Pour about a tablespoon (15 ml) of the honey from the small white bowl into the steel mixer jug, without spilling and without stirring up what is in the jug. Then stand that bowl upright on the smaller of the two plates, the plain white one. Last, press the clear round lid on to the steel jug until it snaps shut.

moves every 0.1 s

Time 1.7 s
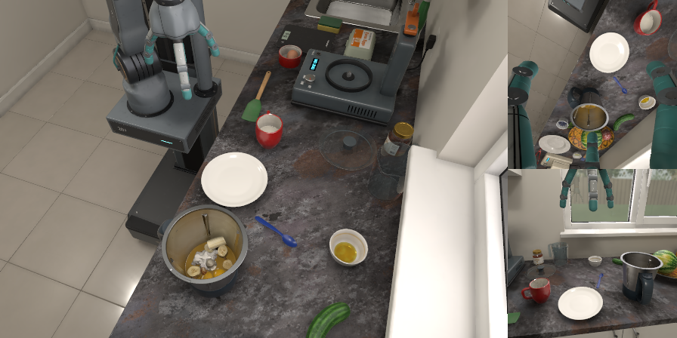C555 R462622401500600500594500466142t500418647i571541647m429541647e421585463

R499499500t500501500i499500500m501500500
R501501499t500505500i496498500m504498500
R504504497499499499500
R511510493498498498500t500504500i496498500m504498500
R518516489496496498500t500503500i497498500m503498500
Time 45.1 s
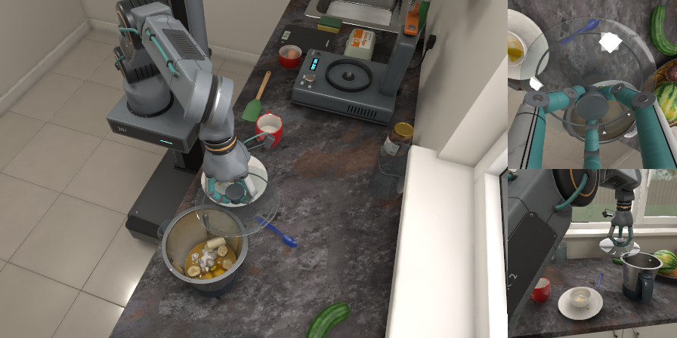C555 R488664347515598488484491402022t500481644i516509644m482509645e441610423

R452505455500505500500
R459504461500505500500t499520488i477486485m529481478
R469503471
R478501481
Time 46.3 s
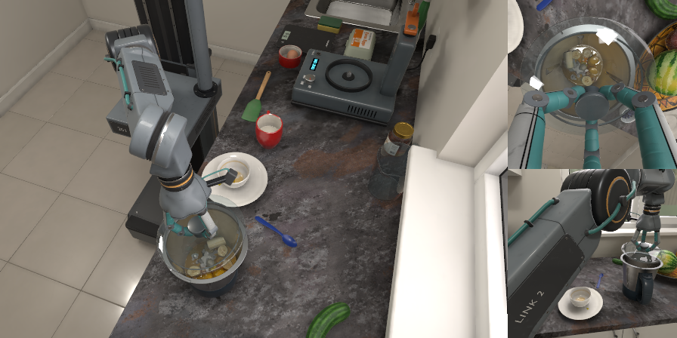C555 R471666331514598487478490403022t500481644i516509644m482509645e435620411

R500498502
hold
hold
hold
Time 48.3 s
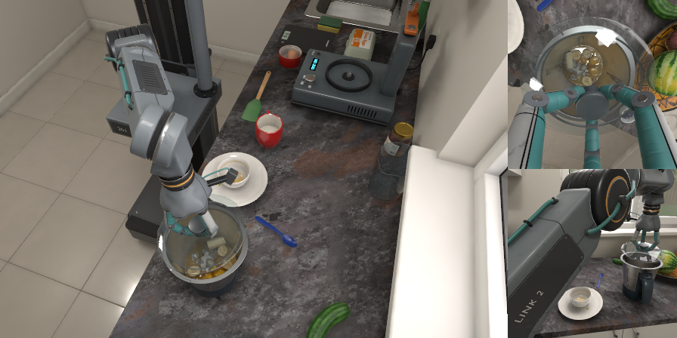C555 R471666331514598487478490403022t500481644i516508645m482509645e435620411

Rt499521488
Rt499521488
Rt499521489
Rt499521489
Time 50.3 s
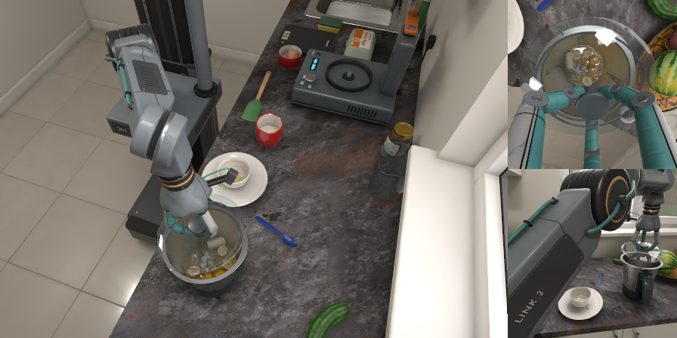C555 R471666331514598487478490403022t500481644i516509645m482509645e435620411

R499500501501500501500t498521489
R499503500501500502500t498521489i481489489
R500507500502500505500t498521489
R501510499503500506500t498521488
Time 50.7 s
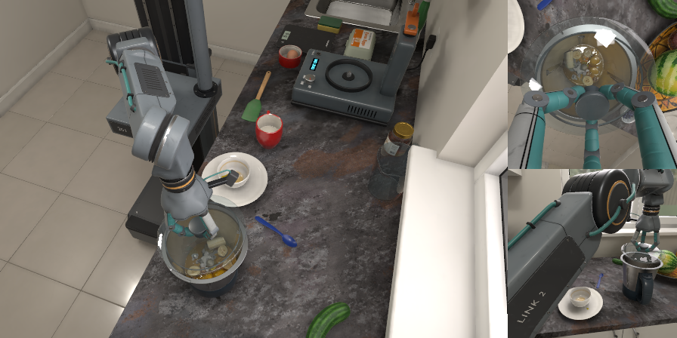C555 R471667331512599488478491403022t500481644i516509645m482509645e436621410

R502512499504500508500t498521488m529479476
R502514498504500508500t498521488i481490489
R502514499t498521488
R501513500502500504500t498521488
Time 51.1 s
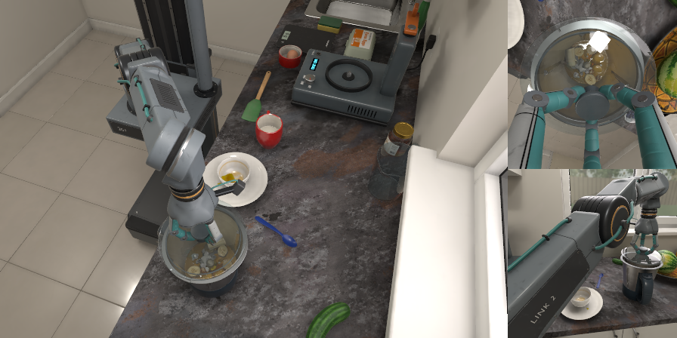C555 R472672330504600492479493403022t500481644i516509645m482509645e440631405

R500511501t498521488m529479477
R499510502t498521488
R499509501t498521488
R499508502t498521488
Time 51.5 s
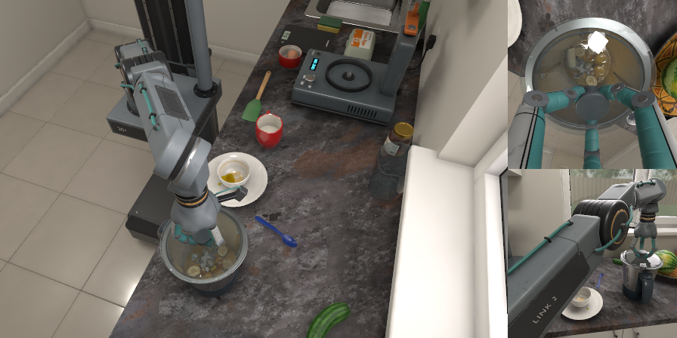C555 R472676330502600493479494402022t500481644i516509645m482509645e441631405

R499507501t498521488m529479476
R499508501t498521489m528479478
R499510501t498520490m527479478
Rt498519490
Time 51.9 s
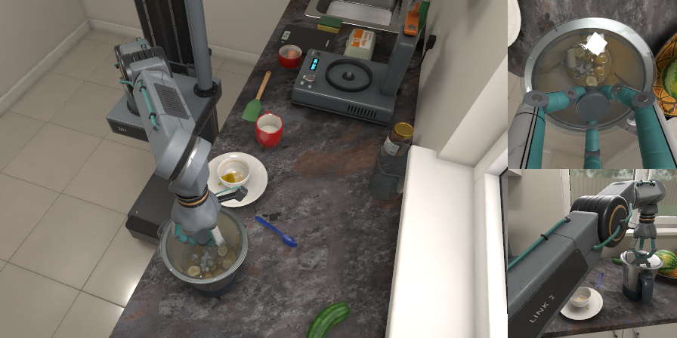C555 R472676330502600492479493402022t500482643i516509645m483510645e440630406

R499511500i473485481m528484481
hold
hold
hold
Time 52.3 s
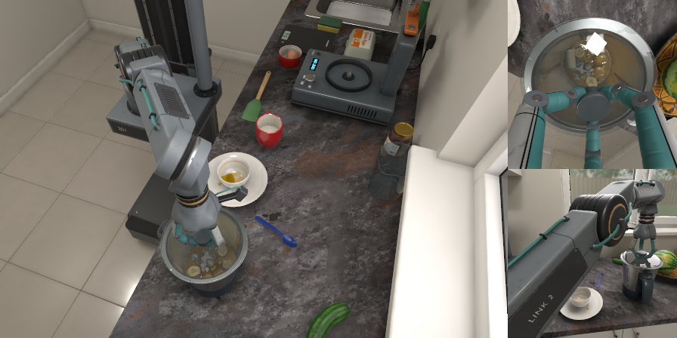C555 R472676330502600492479493403021t500482643i516509645m483511644e440629406

hold
R498506500
R498502500
R499499501
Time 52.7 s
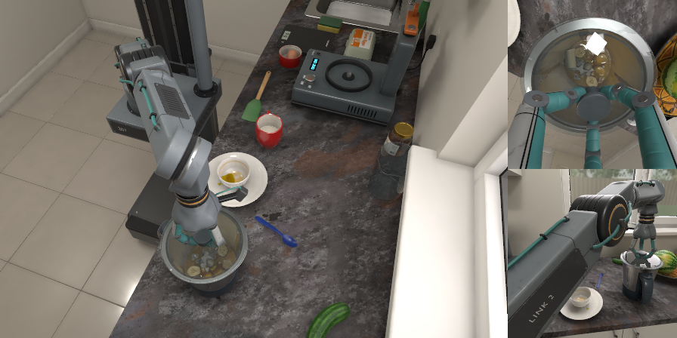C555 R472676330502600492479493403021t500482643i516509645m483511644e441630406

R499496501
hold
R498496501
hold
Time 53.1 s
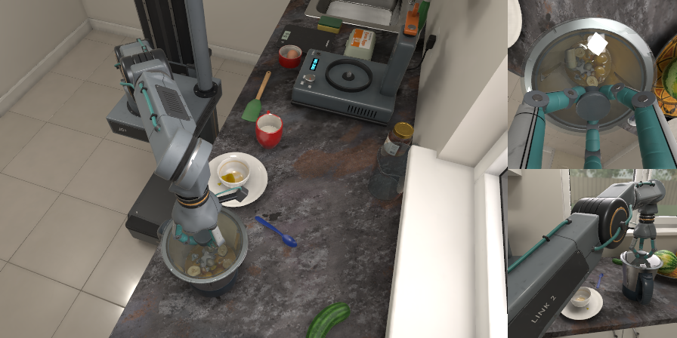C555 R472676330502600493479494402022t500481644i516509645m483511645e441631405

hold
hold
hold
hold
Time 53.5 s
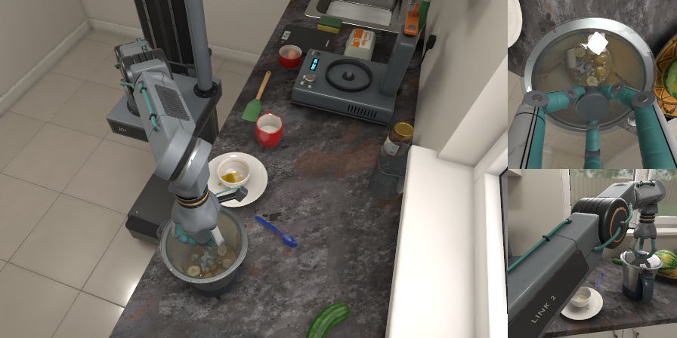C555 R472676330502600493479494402022t500481644i516509645m483510645e441631405

hold
hold
hold
hold
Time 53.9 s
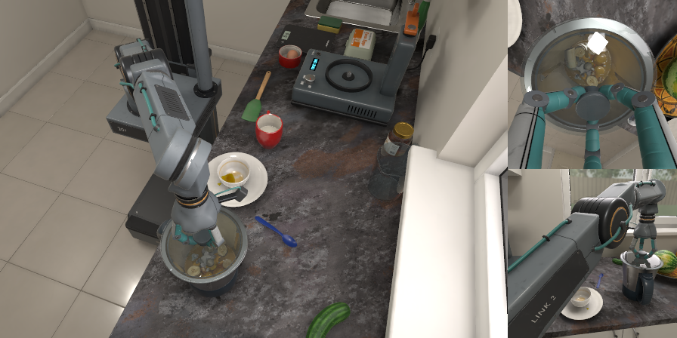C555 R472676330502600493479494402022t500481644i516509645m483510645e441631405

hold
hold
hold
hold
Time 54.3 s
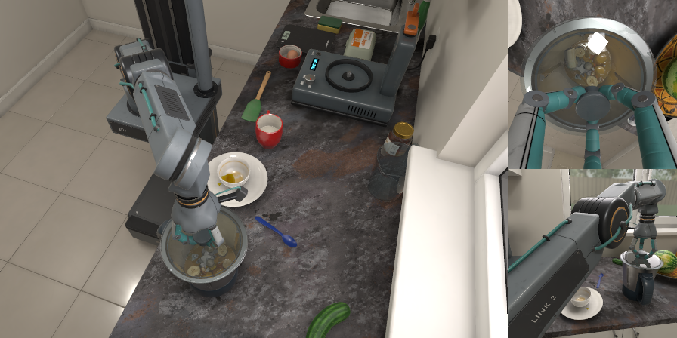C555 R472676330502600493479494402022t500481644i516509645m483510645e441631405

hold
hold
hold
hold
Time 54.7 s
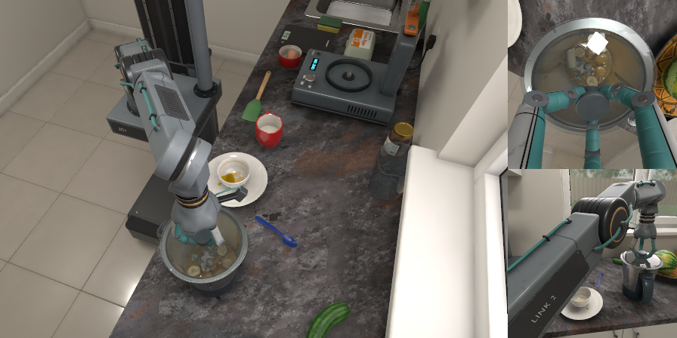C555 R472676330502600493479494402022t500481644i516509645m483510645e441631405

hold
hold
Rt500520489i474487482
hold
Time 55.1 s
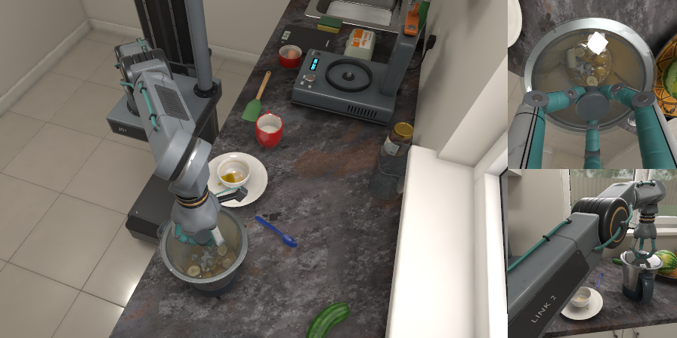C555 R472676330502600493479494402022t500481644i516509645m483510645e441631405

hold
hold
hold
hold
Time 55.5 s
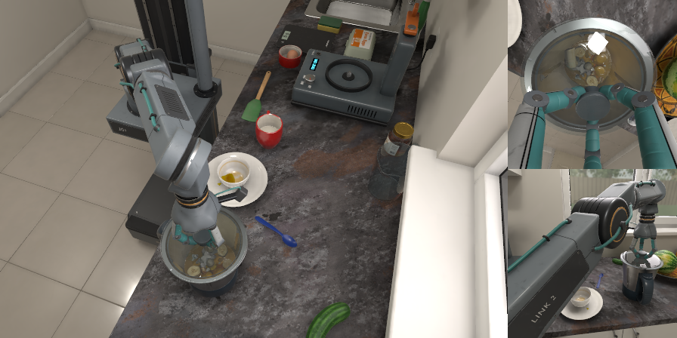C555 R472676330502600493479494402022t500481644i516509645m483510645e441631405

hold
hold
hold
hold
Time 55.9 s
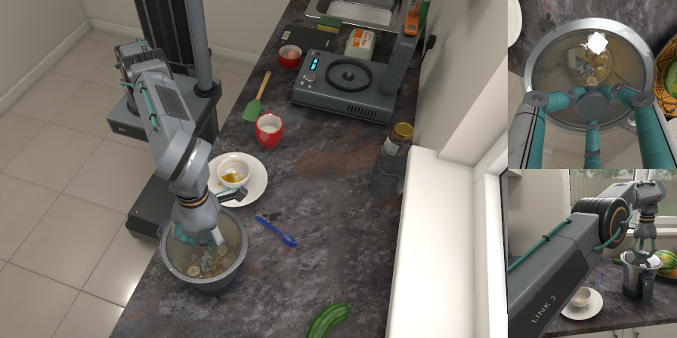C555 R472676330502600493479494402022t500481644i516509645m483510645e441631405

hold
R499498502t500514494i482491490m519488489
Rt500503499i495498498m505497498
Rt500499500i501501500m499501500
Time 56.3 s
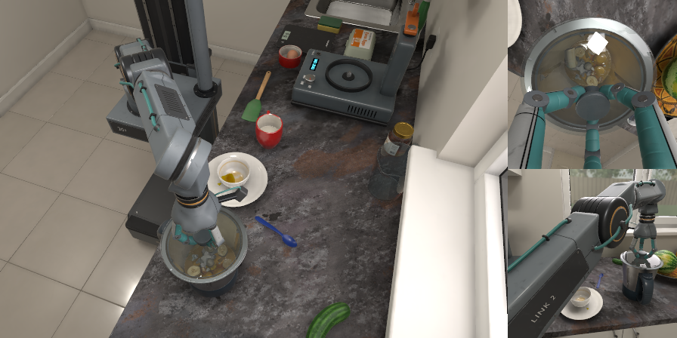C555 R472676330502600493479494402023t500481644i517509645m482511645e441630406

Rt500497500i503502500m497502500
Rt500493500i507504500m494503500
Rt500477501i519511500m481510500
Rt500480502i520512500m483509501
